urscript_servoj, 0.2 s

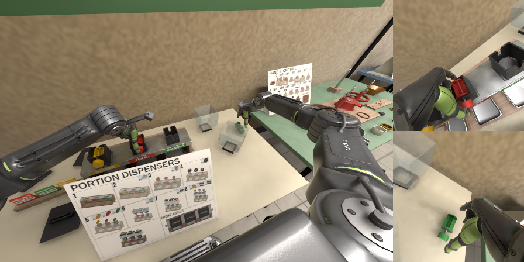R joints 74 61 -88 57 86 -44 8, 580 -527 80, -8 2 -100, 98 -17 -8, 67, tips 15 -9 124, 15 102 125, 6 44 75, -10 40 66, -21 40 59. L joints 78 29 -77 102 49 -87 70, 528 72 188, -6 0 -100, -100 0 6, 54, tips 16 0 124, 15 -94 125, 6 -45 63, -10 -42 56, -22 -42 51. Torso joints 405. Base. Head -21 45. Camera 99 -32 616, 66 -26 -71, -37 -93 0
servoj([1.3001, 1.0611, -1.5439, 0.9920, 1.5046, -0.7626, 0.1399]) # right
rq_move(78) # right
set_thumb([0.015, -0.009, 0.124]) # right
set_index([0.015, 0.102, 0.125]) # right
set_middle([0.006, 0.044, 0.075]) # right
set_ring([-0.010, 0.040, 0.066]) # right
set_little([-0.021, 0.040, 0.059]) # right
servoj([1.3582, 0.5100, -1.3421, 1.7875, 0.8628, -1.5240, 1.2142]) # left
rq_move(111) # left
set_thumb([0.016, 0.000, 0.124]) # left
set_index([0.015, -0.094, 0.125]) # left
set_middle([0.006, -0.045, 0.063]) # left
set_ring([-0.010, -0.042, 0.056]) # left
set_little([-0.022, -0.042, 0.051]) # left
set_torso([0.405])
set_base([0.000, 0.000, 0.0000])
set_head([-0.3748, 0.7816])

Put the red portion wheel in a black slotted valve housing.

rq_move(79) # right
servoj([1.3611, 0.5143, -1.3609, 1.7877, 0.8611, -1.5083, 1.2244]) # left
rq_move(151) # left
set_thumb([0.016, -0.012, 0.125]) # left
set_index([0.016, -0.081, 0.126]) # left
set_little([-0.021, -0.041, 0.052]) # left
set_base([0.000, 0.000, 0.0001])
